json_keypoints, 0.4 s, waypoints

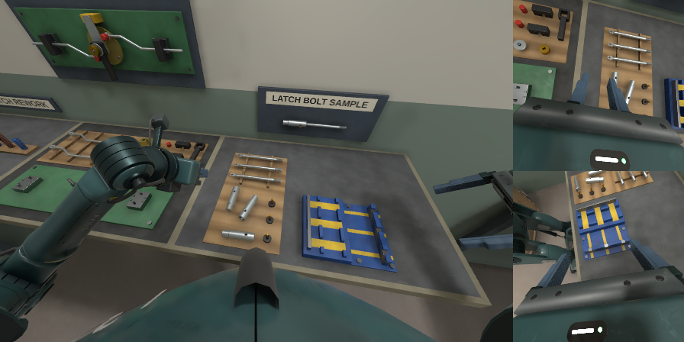R 315 -387 164, 18 74 -65, 98 -21 3, 110. L 445 149 148, 64 -18 -75, -26 -96 1, 34. Base. Camera 110 0 494, 70 0 -72, 0 -100 0
{"right": {"points": [292.8, -474.8, 242.7, 251.1, -372.6, 162.5, 378.0, -400.5, 166.3]}, "left": {"points": [368.3, 171.3, 237.1, 437.9, 123.2, 147.9, 452.0, 175.0, 147.1]}, "base": [0.0, 0.0, 0.000]}

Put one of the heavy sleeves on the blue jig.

{"right": {"points": [297.1, -487.6, 240.4, 248.0, -393.1, 155.0, 376.0, -416.1, 155.0]}, "left": {"points": [373.9, 91.2, 164.8, 440.0, 49.4, 70.0, 451.3, 101.9, 69.9]}}
